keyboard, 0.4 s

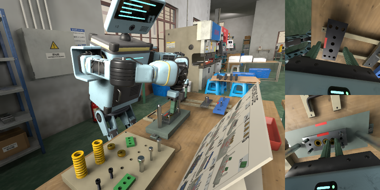R 150 310 727, -11 99 6, 59 2 81, 14. L 268 321 1041, 0 100 0, 81 0 -59, 72. Base. Camera 377, -2 28 96, 100 6 0

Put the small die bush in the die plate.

R> a1 f5 w1 k1 l2 x13
